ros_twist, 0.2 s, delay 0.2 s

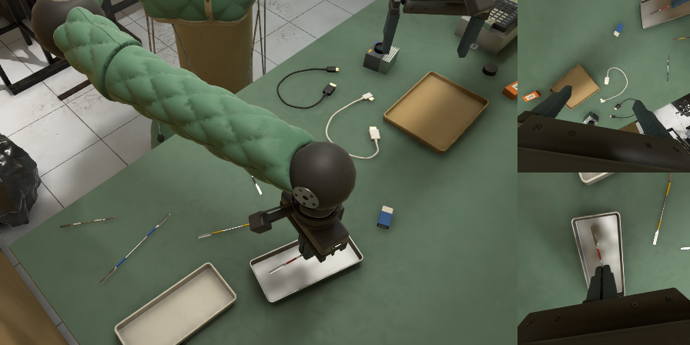R 880 318 54, 0 0 -100, -82 -57 0, 2. L 618 485 270, 0 0 -100, 0 -100 0, 110. Camera 1236 264 743, -59 -4 -80, -7 100 0

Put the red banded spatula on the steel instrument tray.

right_twist: {linear: {x: -0.002, y: 0.001, z: -0.001}, angular: {x: 0.00, y: 0.00, z: 0.00}}
right_gripper: {position: 0.000}
left_twist: {linear: {x: 0.000, y: 0.001, z: 0.000}, angular: {x: 0.00, y: 0.00, z: 0.00}}
left_gripper: {position: 0.110}
